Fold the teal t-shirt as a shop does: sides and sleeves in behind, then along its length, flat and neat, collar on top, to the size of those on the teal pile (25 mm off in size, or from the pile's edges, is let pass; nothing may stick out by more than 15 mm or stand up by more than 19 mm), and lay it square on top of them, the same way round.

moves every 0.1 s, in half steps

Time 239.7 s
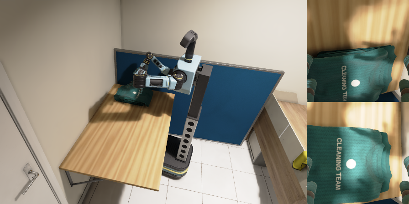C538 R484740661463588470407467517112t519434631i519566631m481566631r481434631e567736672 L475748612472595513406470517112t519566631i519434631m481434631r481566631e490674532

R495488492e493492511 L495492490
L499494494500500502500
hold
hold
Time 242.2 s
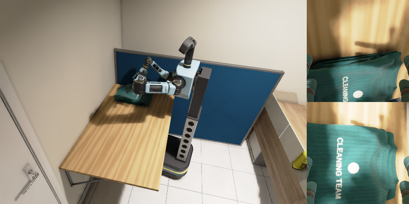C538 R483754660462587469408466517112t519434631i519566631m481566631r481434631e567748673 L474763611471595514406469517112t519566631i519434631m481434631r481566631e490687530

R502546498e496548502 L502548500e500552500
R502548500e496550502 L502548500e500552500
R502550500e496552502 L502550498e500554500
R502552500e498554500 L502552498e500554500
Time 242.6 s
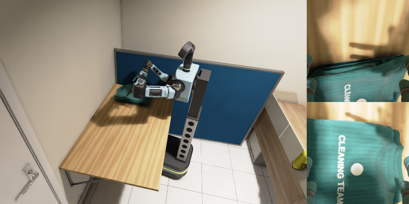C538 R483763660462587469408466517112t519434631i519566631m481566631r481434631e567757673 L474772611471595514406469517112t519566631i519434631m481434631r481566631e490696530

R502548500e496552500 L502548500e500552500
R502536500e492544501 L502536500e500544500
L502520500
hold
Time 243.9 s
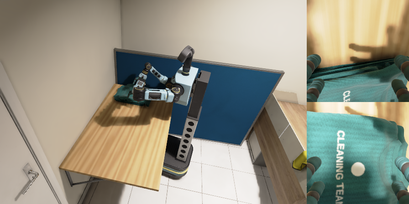C538 R481769662461587471408465517091t519447632i519554631m481554631r481446631e565765674 L472778614470595514407468517090t519553631i519446632m481447631r481554632e490704533

R479504516508502505500t500511500i500489500m500489500r500511500 L483500537501500506500t500489500i500511500m500511500r500490500
R479506516508504505500t500510500i500489500m500489500r500511500 L481500539501500506500t500489500i500510500m500511500r500490500
R476506518507504507500t500511500i500489500m500489500r500511500 L481500541501500508500t500489500i500510500m500511500r500490500
R476506520507504507500t500511500i500489500m500489500r500511500 L480500542501500508500t500489500i500511500m500511500r500490500
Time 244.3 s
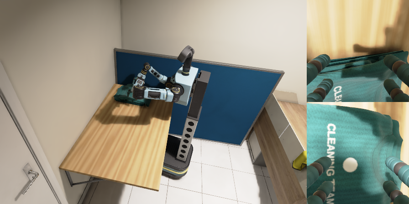C538 R477770664458587475409462517065t519461632i519541631m481541631r481459631e564764675 L469778621467594514408465517064t519539631i519458632m481459632r481543632e489704540

R474506522509504507500t500511500i500488500m500489500r500512500 L478500544501500508500t500488500i500511500m500511500r500490500
R474508522509504507500t500512500i500488500m500488500r500512500 L476502546499500508500t500488500i500511500m500512500r500489500
R474510524511504507500t500513500i500488500m500488500r500512500 L476502546501498508500t500488499i500512499m500512499r500488499
R476510524511504509500t500513500i500487500m500487500r500513500 L476502544501498510500t500488499i500513499m500513499r500487499
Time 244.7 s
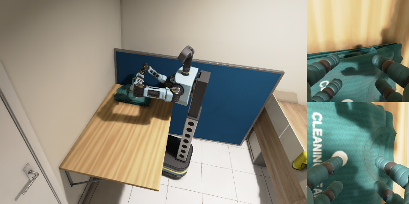C538 R472772669455587481411457517036t519476632i519528632m481528632r481472632e563762676 L464778629463592514409461517037t519524631i519471632m481473631r481531632e489706548

R478510524511504509500t500507499i500488499m500488499r500512499 L478502542501500510500t500495500i500513500m500511500r500487500
R480510524511506509500t500504499i500494499m500494499r500506499 L479502540501500510500t500496500i500505500m500505500r500489500
R482512525511506507500t500503499i500497499m500497499r500503499 L479502540501500510500i500505500m500504500r500495500
R484512527514506505500t500507498i500491497m500491497r500509497 L477504536501500510500i500504499m500504499r500497499
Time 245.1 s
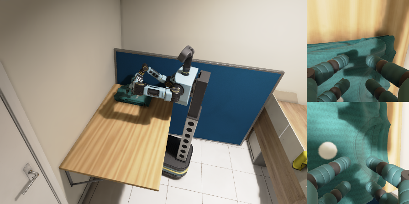C538 R468774673450586488414452516018t519484631i519518631m481518631r481482631e563762677 L460779636458590514411456516020t519517631i519481631m481482631r481518631e490707555

R484512529514506505500t500502499i500496499m500495499r500504499 L479504534501500510500t500493498i500513496m500512496r500490496
R485512531514508505500t500506497i500489496m500488496r500511496 L479506530501500510500t500497499i500505498m500504498r500495498
R487512531514508505500t500496502i500503502m500503502r500497502 L482504529501498510500t500501501i500498501m500498501r500500501
R489512531514508505500t500496502i500504502 L482506525501498508500r500504502
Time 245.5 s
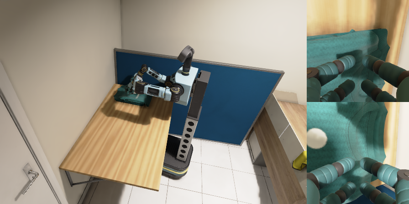C538 R465776679448585496416449516006t519488629i519510629m481510629r481490629e563762678 L456780642453587514414452516009t519514630i519488629m481488629r481513629e491709562

R489512529512508503500 L484506523501500508500
R492514527512508503500m500503501 L484506519501500508500t500501500
R492514523512508503500 L485506515501500510500
R494516518512506503500 L487508511501500510500
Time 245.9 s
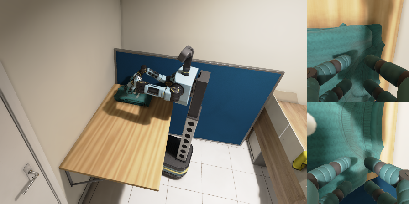C538 R463779684446584505417446516016t519484631i519516631m481516631r481484631e563761679 L453781646449585514416448515016t519516631i519484631m481484631r481516631e493711566

R495516514512506505500 L487508507501500508500
R495518510512506505500 L490508505501500508500
R496518506510506503500 L490506503
R496520502 L490510501499500506500
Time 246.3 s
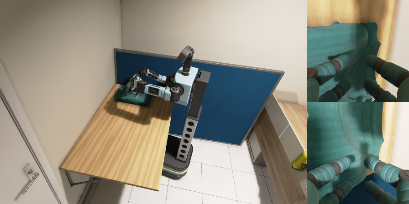C538 R462782686445582512419443515016t519484631i519516631m481516631r481484631e564762679 L450782647445583514419444515016t519516631i519484631m481484631r481516631e494712568

R496520500 L492516499
R498522500 L494520499
R500522500 L496522500
R500520498 L498518500
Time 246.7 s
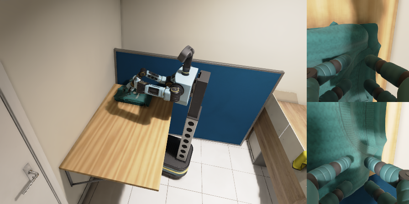C538 R461786687445582513419443515016t519484631i519516631m481516631r481484631e565763678 L449786647444582514419443515016t519516631i519484631m481484631r481516631e494714569

R502516498 L498516500
R500512498 L500514498
R500510498 L500512498
R500510498 L500510498
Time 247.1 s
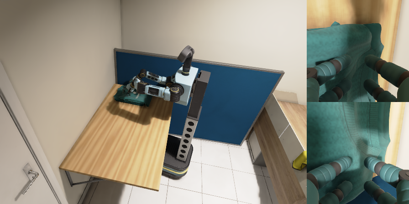C538 R461789687445582513419443515016t519484631i519516631m481516631r481484631e565763678 L448789648444582514419443515016t519516631i519484631m481484631r481516631e495716570

R500512498 L502510498
R500512498 L502512498
R500512498 L502514498
R500512498 L502514498
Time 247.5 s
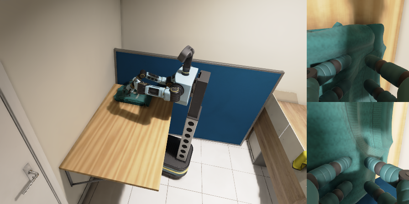C538 R460791687445582513419443515016t519484631i519516631m481516631r481484631e565763677 L448791648444582514420443515016t519516631i519484631m481484631r481516631e495717571

R500512500 L502514498
R500510500 L502512498
R500508500 L502510498
R500506498
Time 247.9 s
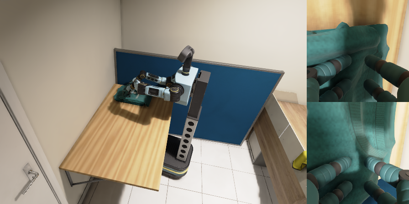C538 R460793687445582513419443515016t519484631i519516631m481516631r481484631e566763677 L448793648444582514420443515016t519516631i519484631m481484631r481516631e496718571

hold
hold
Rt499499500
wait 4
L500500498
R500502500 L500502498
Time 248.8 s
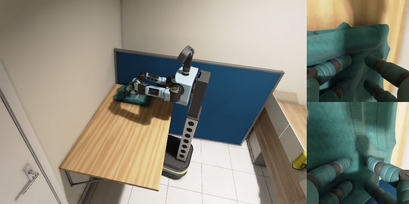C538 R460793687445582513419443515015t518484631i519516631m481516631r481484631e566764677 L448794648444582514420443515016t519516631i519484631m481484631r481516631e496719571

R500504500t501499501 L502504498
R500504498r500499500 L502504498
R500504498 L502504498
R500504498
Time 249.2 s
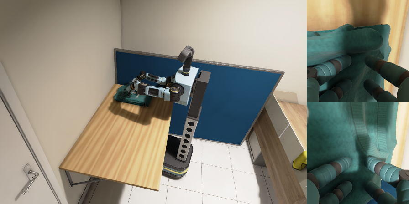C538 R460794687445582513419443515016t519484631i519516631m481516631r481484631e565764677 L448794648444582514420443515016t519516631i519484631m481484631r481516631e496719571

Rr500499500 L500502498
Rt500498500
Rr500498500
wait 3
R502496500
R502492500
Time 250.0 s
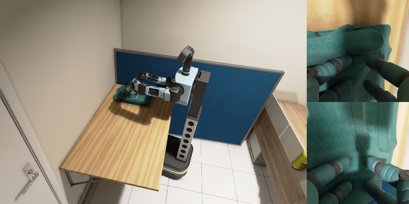C538 R460794687445582513419443515016t519484631i519516631m481516631r481484631e565764677 L448795647444582514420443515016t519516631i519484631m481484631r481516631e496719571

R500488500 L502500498
R500484498 Li500499500
R500484498r500499501
R500482498t499500500r500500501
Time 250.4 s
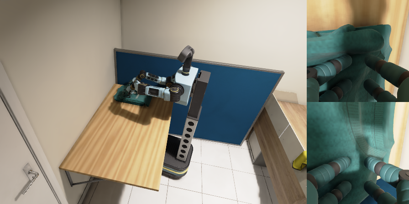C538 R460792687445582513419443515017t519483631i519516631m481516631r481483631e565763677 L448795647444582514420443515015t519516631i519485631m481484631r481516631e496719571

R500484498t500501500r500501500
R498484500 Li500498501
R494486499
R490486501
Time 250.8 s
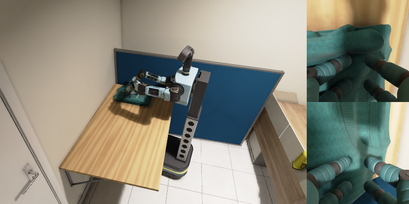C538 R459790687445582513419443515016t519484631i519516631m481516631r481484631e564762677 L448795647444582514420443515016t519516631i519484631m481484631r481516631e496719571

R486488501
R482490502
R480496502
R480500502 L500502498
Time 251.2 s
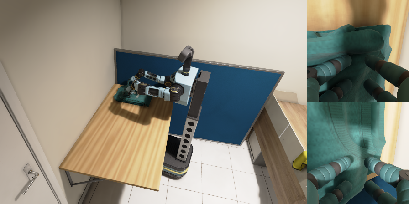C538 R455788688445582513419443515016t519484631i519516631m481516631r481484631e561761677 L448795647444582514420443515016t519516631i519484631m481484631r481516631e496719571

R482506502
R486510503
R490510501 L502500498
R496512500
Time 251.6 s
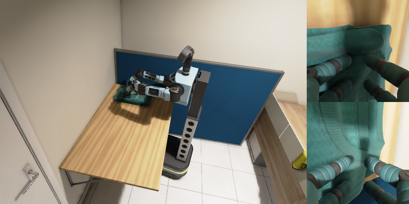C538 R453790688445582513419443515016t519484631i519516631m481516631r481484631e559759677 L448795647444582514419443515016t519516631i519484631m481484631r481516631e496720571

R498514498 Li500498501
R500514498
R500514498
R500514500
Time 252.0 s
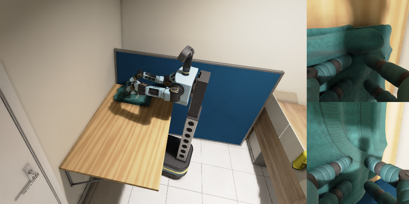C538 R452793688445582513419443515016t519484631i519516631m481516631r481484631e559759676 L448795647444582514420443515016t519516631i519484631m481484631r481516631e496720571

R500514500
R502512500
R502508498 Lm500499500
hold
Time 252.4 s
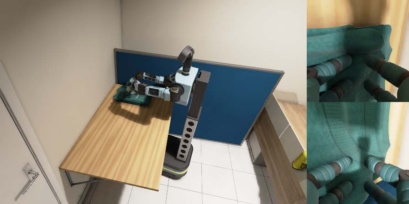C538 R452795688445582513419443515016t519484631i519516631m481516631r481484631e559759676 L448795647444582514420443515016t519516631i519484631m481484631r481516631e496720571

hold
hold
Rr500499501 Li500497500m500498501
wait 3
Rt499500500
hold
Li500498501
hold
Rr500498500
R500502500t501500500 L502502498m500499500
R500504500 Li500497501
R500504498
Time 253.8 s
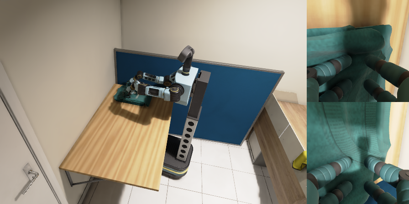C538 R452795688445582513419443515016t519484631i519516631m481516631r481484631e559759676 L448795647444582514420443515016t519516631i519484631m481484631r481516631e496720571

R502504498
Rr500498501 Li500497502
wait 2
Rt500499500 Lm500498501
Rr500497501 L500502500
R500502500 Li500496501
R498502500 L498502500
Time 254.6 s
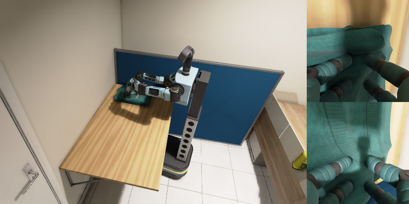C538 R452796688445582513419443515015t519484631i519516631m481516631r481485631e559760676 L448795647444582514420443515015t519516631i519485631m481484631r481516631e496720572

R498504500
R496504500 L496504500
R496504500r500496502 L496504500
R494502499 L494504499
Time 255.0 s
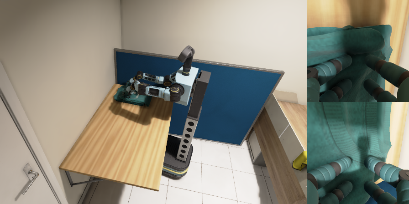C538 R452796688445582513419443515016t519484631i519516631m481516631r481484631e558759676 L448795647444582514419443515015t519516631i519484631m481484631r481516631e496720572

R494502499 L492502499
R492504501t499499501 L490502501
R490504501 L488502501
R488502501 L488504501i500496500
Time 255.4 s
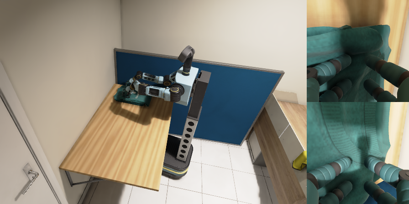C538 R451796688445582513419443515016t518484631i519516631m481516631r481484631e557758675 L447795648444582514419443515016t519516631i519484631m481484631r481516631e497720572

R486502501r500496501 L486504501
R486502501 L486504501
R484502501 L484504501i500497501m500499500
R484502501t501500500 L482502500
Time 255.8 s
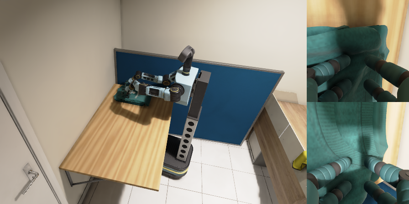C538 R448796689445582513419443515017t518483632i519516631m481516631r481483632e555757675 L445795648445582514419443515017t519516631i519483630m481483631r481516631e497721573

R482502502t501500499 L480504500i500498501
R482500502r500498500 L478504500i500498502
R480500502r500499500 L478504500i500499502
R480500500 L478502500
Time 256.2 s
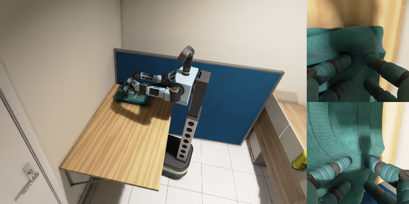C538 R445796689445582513419443515016t519483631i519516631m481516631r481482631e552754674 L441795649445582513419443515016t519516631i519484631m481483631r481516631e498722575

R478498500t500501500 L478502502
R480498500 L478502500
R480498502r500501500 L478502500
R480498500 L478500500
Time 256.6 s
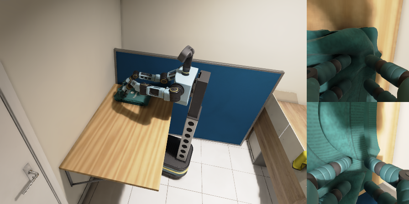C538 R441796690445582513419443515015t519484631i519516631m481516631r481482631e548750673 L437796649445582513419443515016t519516631i519483632m481483631r481516631e500723577

R480496502r500502500 L480500502m500501500
R482498502 L480500502i500499500
R484498501 L482500500
R484498501 L484498499
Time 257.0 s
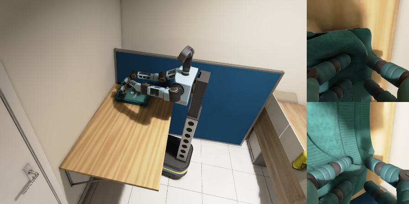C538 R437796690445582513419443515015t519484631i519516631m481516631r481484631e544746672 L433796650445582513419443515017t519516631i519483632m481484631r481516631e502725580

R486498499 L486498499
R490496499 L490498499
L494498498i500501499
hold
